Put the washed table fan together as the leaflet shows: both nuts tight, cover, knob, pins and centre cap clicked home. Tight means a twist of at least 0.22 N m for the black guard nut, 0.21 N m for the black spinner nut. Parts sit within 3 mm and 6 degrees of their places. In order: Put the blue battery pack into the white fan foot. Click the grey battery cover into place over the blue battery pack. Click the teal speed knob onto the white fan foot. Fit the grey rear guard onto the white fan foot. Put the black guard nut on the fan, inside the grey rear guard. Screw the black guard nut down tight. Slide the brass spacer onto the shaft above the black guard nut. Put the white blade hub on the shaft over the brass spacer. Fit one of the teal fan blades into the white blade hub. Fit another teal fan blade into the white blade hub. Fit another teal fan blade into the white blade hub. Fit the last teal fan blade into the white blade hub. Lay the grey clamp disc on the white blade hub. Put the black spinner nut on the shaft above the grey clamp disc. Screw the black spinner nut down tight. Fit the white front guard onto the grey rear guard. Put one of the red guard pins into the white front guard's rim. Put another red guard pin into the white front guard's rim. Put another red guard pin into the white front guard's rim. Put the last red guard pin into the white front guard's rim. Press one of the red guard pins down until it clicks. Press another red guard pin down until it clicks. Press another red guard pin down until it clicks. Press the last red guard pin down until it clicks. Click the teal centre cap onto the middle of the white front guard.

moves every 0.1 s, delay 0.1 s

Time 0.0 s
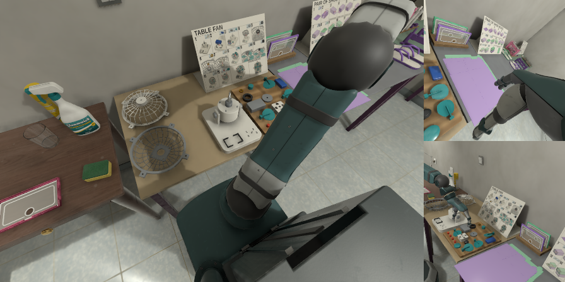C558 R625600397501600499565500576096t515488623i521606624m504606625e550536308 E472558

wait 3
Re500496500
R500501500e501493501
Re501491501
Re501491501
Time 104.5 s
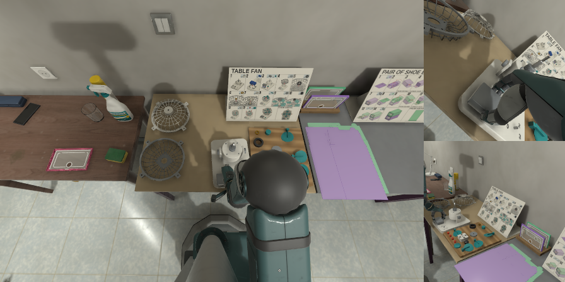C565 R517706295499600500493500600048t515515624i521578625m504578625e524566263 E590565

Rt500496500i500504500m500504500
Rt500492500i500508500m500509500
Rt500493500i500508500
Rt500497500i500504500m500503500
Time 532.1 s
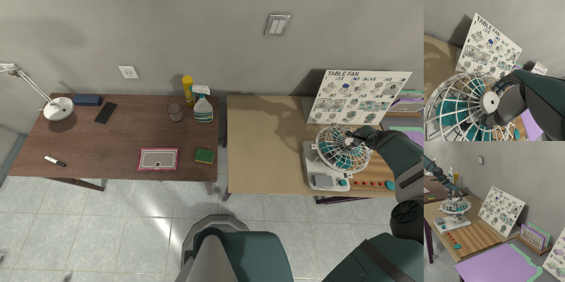C565 R648663324501600500567499575063t515508624i521586626m504586625e580565244 E590565

Rt500505500i500496500m500495500
hold
Ri500496500m500495500
Rt500504500i500496500m500495500
Rt500504500i500495500m500495500
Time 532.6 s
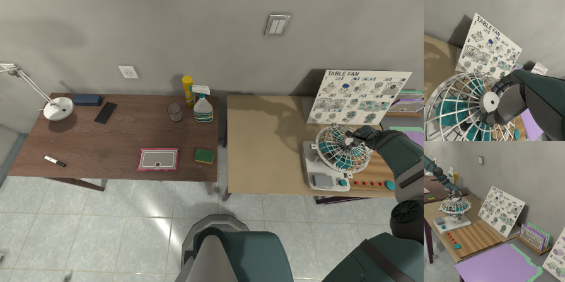C565 R648663324501600500567499575054t515512625i521581626m504581625e580565244 E590565

Rt500504500i500495500m500495500
Rt500504500i500495500m500495500
Rt500499500i500494500m500498500
Ri500494500m499500500
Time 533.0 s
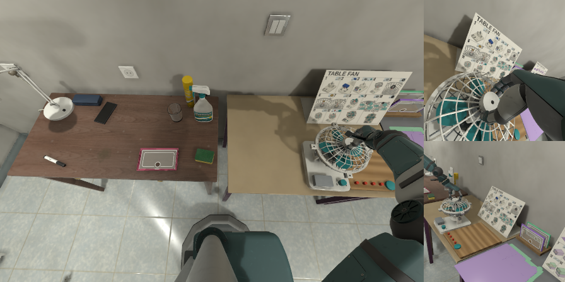C565 R648663324501600500567499575045t515515625i521575626m504576626e580565244 E590565

Rt500501500i500499500m500499500
Rt501513498i500492498m500495498
Rt502525495i500485496m500491497
Rt502532492i499479494m500488497
Rt502531492
Rt502532491i499478494m501488497
hold
Rt501524495i499483496m501491498
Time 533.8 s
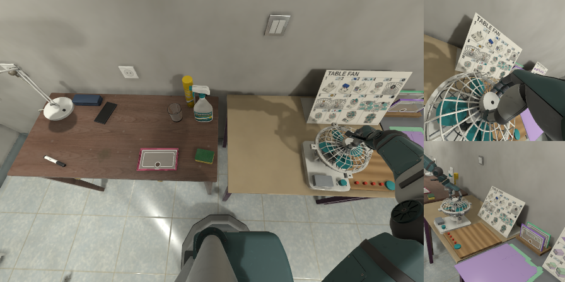C565 R648663324501600500567499574041t516517624i521572625m504574625e580565244 E590565

Rt501525494
Rt501528493i499480495m500489497
R500499499
R499497499t500522495i499484496m501491498
R499496499t500524495i499483496
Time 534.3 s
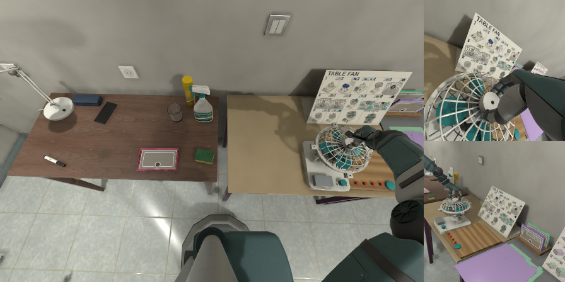C565 R648663324501600500567499574041t516517624i521572626m504574625e580565244 E590565

Rt500522495i499484496
R500499500
Ri499485496
hold
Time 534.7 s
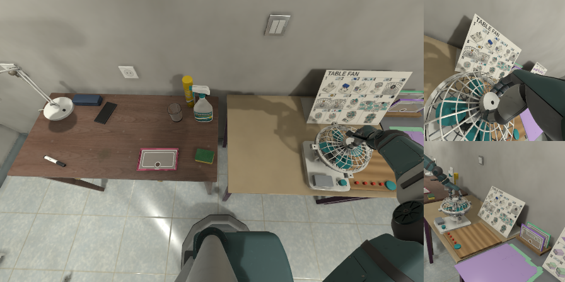C565 R648662324502600501567499574041t515517624i521572626m504574626e579565244 E590565

hold
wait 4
R500500500500501501500
R501500500500502502500
R502502500
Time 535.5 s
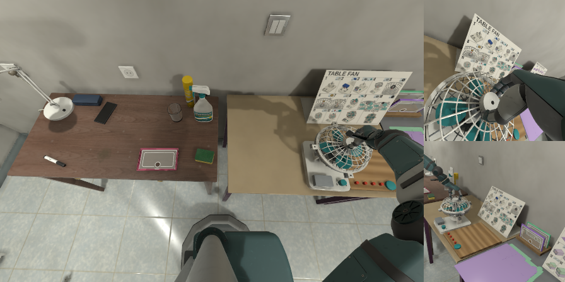C565 R648662324501600501567499574041t515517624i521572625m504574626e579565244 E590565

R501503500
hold
R500501499
hold
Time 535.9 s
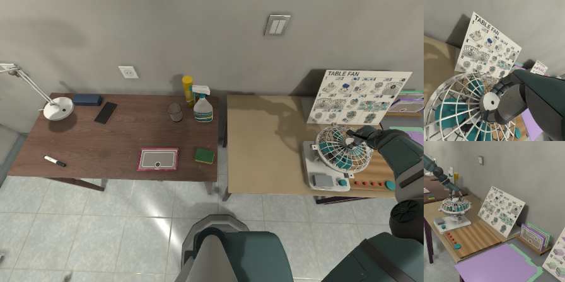C565 R648663324500600501568500573041t515517624i521572625m504574625e580566244 E590565

Rt502524494i499484496m500491497
Rt503529493i499481495m500489497
Rt503532491i499479494m500488496
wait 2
Rm501489497
hold
R500500499500501501500
R500500499501502501500
R500500499501502501500
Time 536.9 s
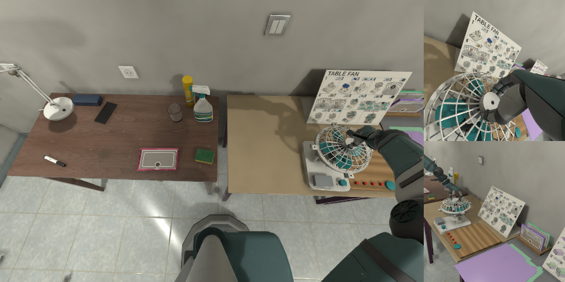C565 R648663324500600501568500573040t515517624i521572625m504574625e580566244 E590565

R500500499501502501500
R500500500501502501500
R500500500501502501500
R500500499500502501500
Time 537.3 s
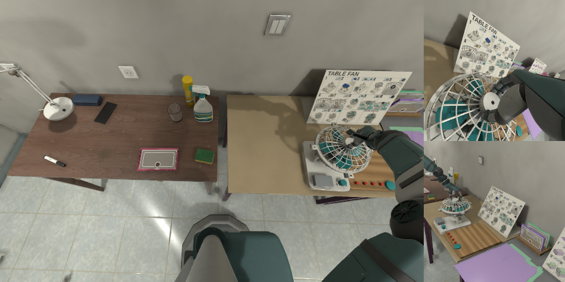C565 R648663324498600503571499571040t514518624i522571625m504574625e580566244 E590565

R500500499500502501500
hold
hold
Rt505531491
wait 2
R500500500
hold
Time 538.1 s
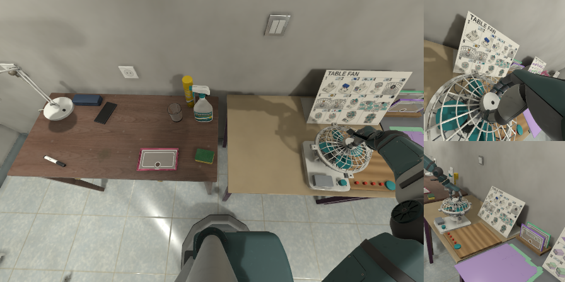C565 R648663324497600503572500570040t514518624i522571625m504574625e580566244 E590565

R500499500
R500497500
R500495500t505530492i499481494m500489497
R500494500t504522495i499486496m500492498
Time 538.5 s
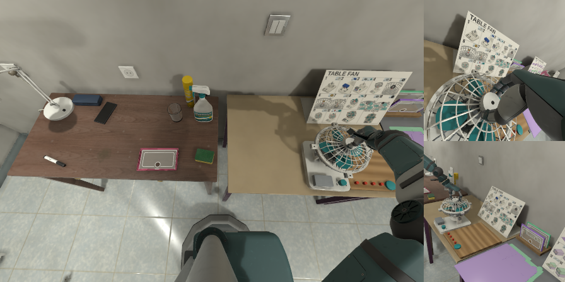C565 R648663324497600503572500570040t515518624i522571625m504574625e580566244 E590565

R500494500
hold
R500499500500500500500t501526494i499483496m500491498
Rt501529493i499481495m501490498
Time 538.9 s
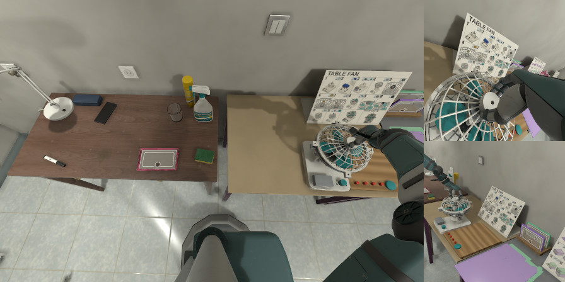C565 R648661324497600503572500570040t517517624i521572625m504574625e580565244 E590565

Rt501532491i499479494m501489497
hold
hold
hold
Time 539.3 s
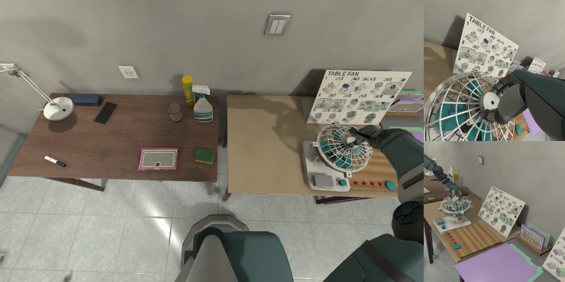C565 R648661324497600503572500570040t516518624i522571625m504574625e580565244 E590565

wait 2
R500501500
R500504500
R500505500
R500505499
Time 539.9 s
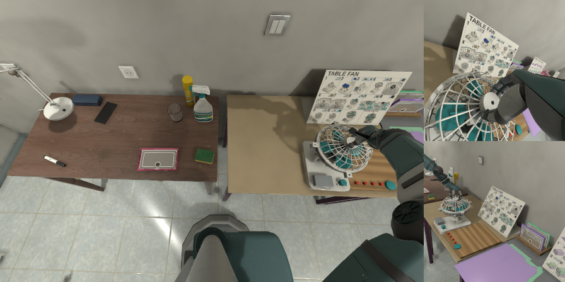C565 R648662324497600503572500570040t516518624i522571625m504574625e580565244 E590565

hold
hold
hold
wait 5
R499496500
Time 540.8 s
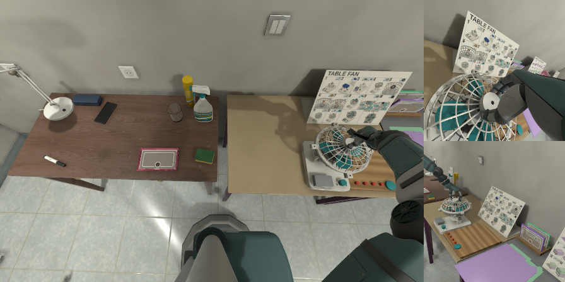C565 R648663324497600503572500570040t516517624i522571625m504574625e580566244 E590565

R499493500500501501500
R499495501501501501500
R499499502501502501500
R499504501
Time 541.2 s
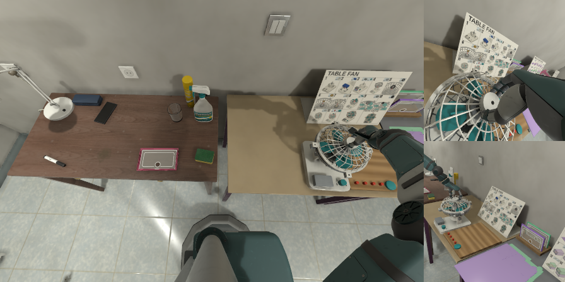C565 R648662325497600504573500569040t516518624i522571625m504574625e580565244 E590565

R500505500
hold
R500501500
hold
hold
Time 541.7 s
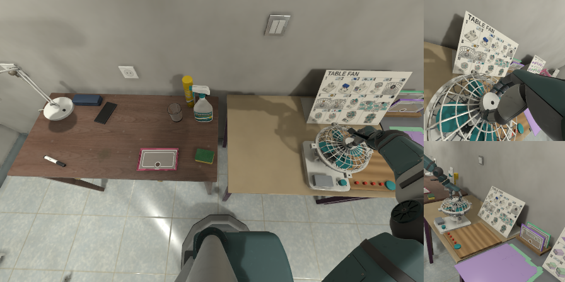C565 R648663325496600504573500568040t515517624i522571625m504573625e580566244 E590565

R499500500
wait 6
Rt502518497i499489498m500494499
Rt500502500i500499500m500499500
Rt500498500i500502500m500502500
Rt500497500i500504500m500504500
Rt500493500i500510500m500509500
Rt500490500i500513500m500514500
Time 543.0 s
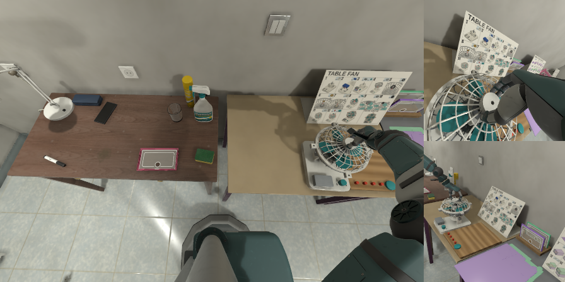C565 R648663325496600504573500568047t515514625i522575626m504576625e580566244 E590565

Rt500494500i499509500m500511500
Rt500498500m500505500
Rm500498500
Rt500501500
R500497500
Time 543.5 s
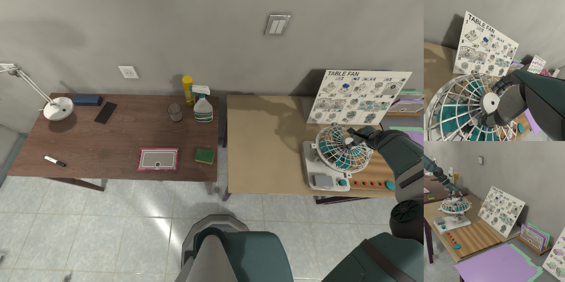C565 R648663325496600504573500568064t515507625i521585626m504587625e580566244 E590565

R500492500
R500487500
R500485499
R500487499
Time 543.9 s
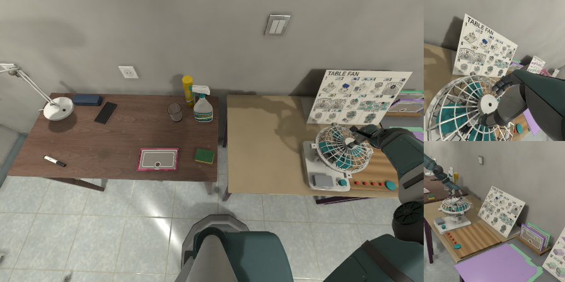C565 R648659325496600504573500568063t515508625i521585626m504585625e579565243 E590565

hold
hold
hold
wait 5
R500495500t500509500i500491500m500491500
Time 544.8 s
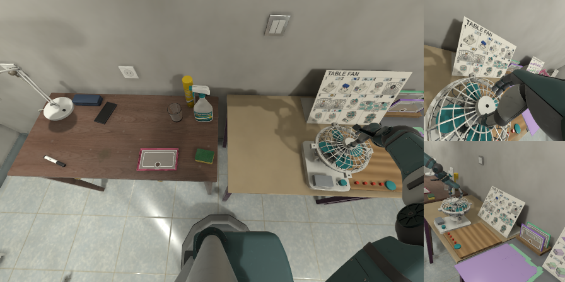C565 R648657325496600504573500568063t515508625i521585626m504585625e579563243 E590565

R500490500t500511500i500489500m500488500
R500487500t500511500i500489500m500488500
R500489500t500510500m500489500
R500493500t500509500i500494500m500495500
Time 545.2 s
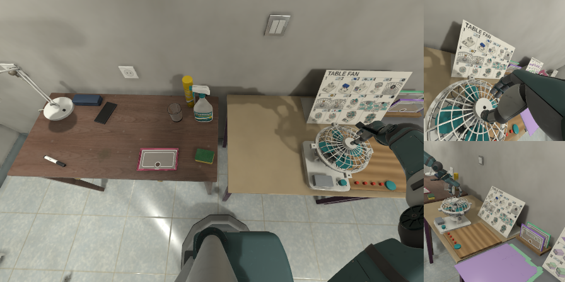C565 R648653325496600504573500568040t515518625i521574626m504573625e578562242 E590565

Rt500503500i500494500m500496500
Ri500498500m500499500
Rt500504499i500496499m500497500
Rt500502500i500499500m500499500 B500500499
Ri500499500 B500500493
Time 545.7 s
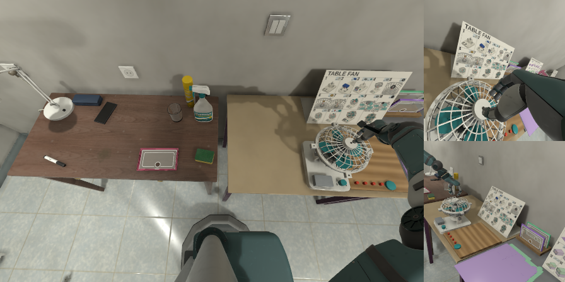C565 R648652325496600504573500568029t515524625i521569626m504568625e578561242 E590565

Rm500501500 B500500485
B500500483
B501500490
R499500500 B508500497
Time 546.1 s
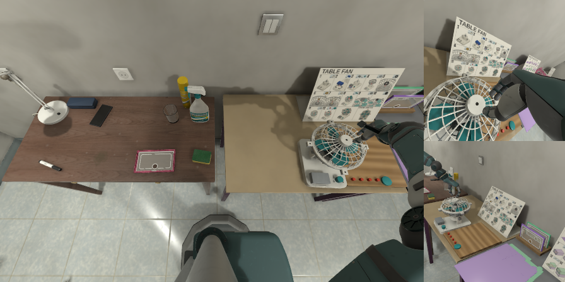C565 R648652325496600504573500568027t515525625i521568626m504568625e578561242 E590565

B519500501
B531500501
B541500500
B550500500
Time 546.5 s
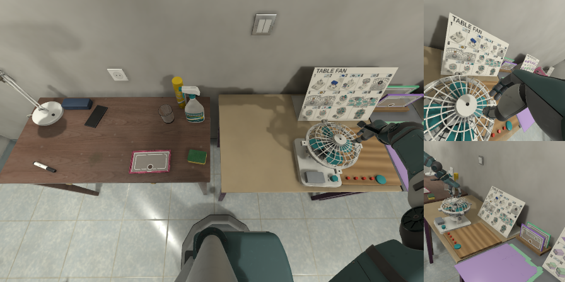C565 R648652325496600504573500568027t515525625i521568626m504568625e578561242 E590565

B557500500
B563500500
B566500500
B567500500
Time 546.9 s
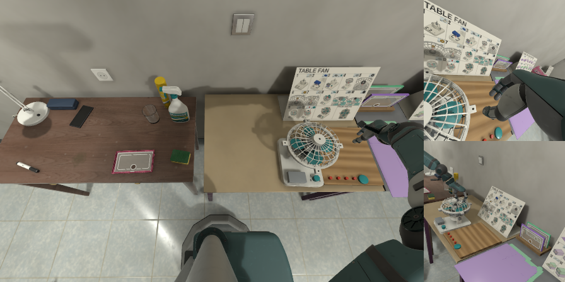C565 R648652325496600504573500568027t515525625i521568626m504568625e578561242 E590565

B565500499
B561500499
B555500500
B547500500
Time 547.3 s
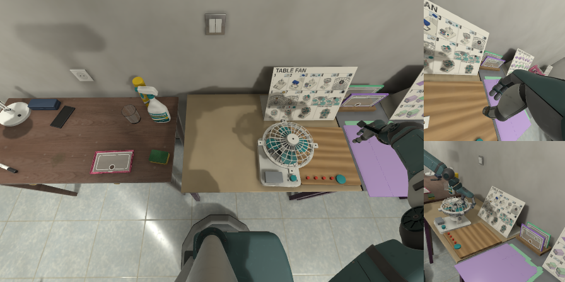C565 R648652325496600504573500568028t515525625i521568626m504568625e578561242 E590565

B537500500
B526500500
B514500500
hold
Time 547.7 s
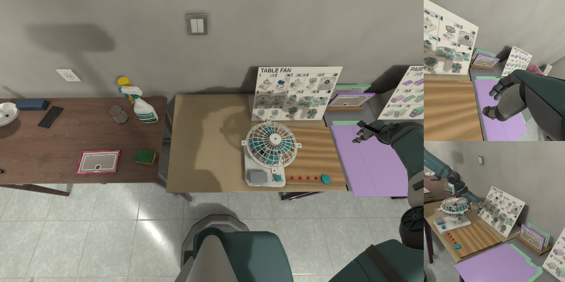C565 R647652325496600504573500568028t515525625i521568626m504568625e577561242 E590565

hold
hold
hold
hold
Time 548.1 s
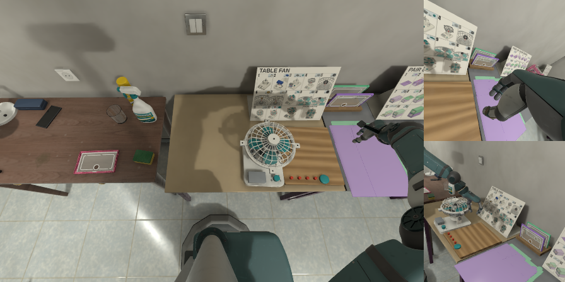C565 R648652325496600504573500568028t515525625i521568626m504568625e578561242 E590565

hold
hold
R496504498
R490509496500499500500
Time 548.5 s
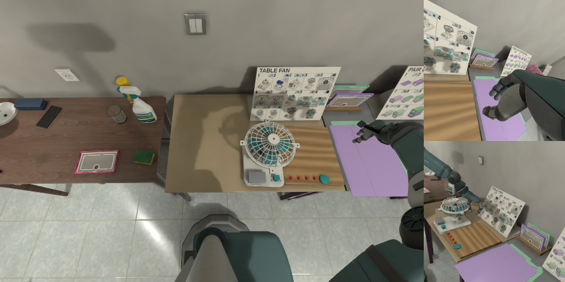C565 R648652325496600504573500568028t515525625i521568626m504568625e578561242 E590565

R481517493499497499500
R473525489499496499500
R466534485499495499500
R461538483499495499500
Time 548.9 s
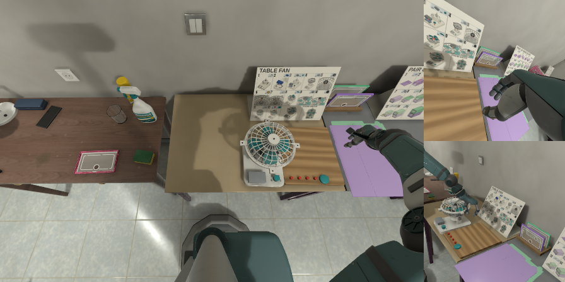C565 R641659322497600503571500571027t515525625i521568626m504568625e576559241 E590565

R459541481499494499500
R459541480499494499500
R459542479499494499500
R460542478498494499500
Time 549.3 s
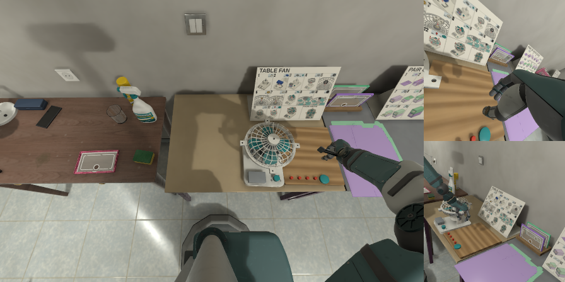C565 R624676314499600502565499576027t515525625i521568626m504568625e572557243 E590565

R460542478498494499500
R462540478499494499500
R467536479499495499500
R472531482499496500500
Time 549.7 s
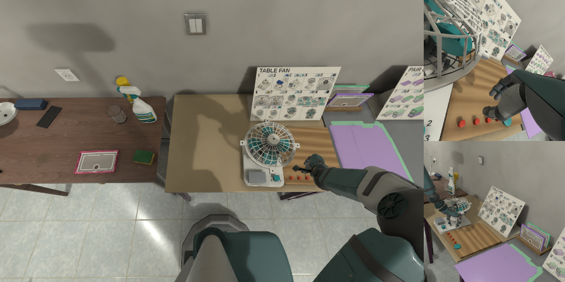C565 R607694304501600500558500582027t515525625i521568626m504568625e571562247 E590565

R480522487499497500500
R488513492
R494505496500499500500
R498502499
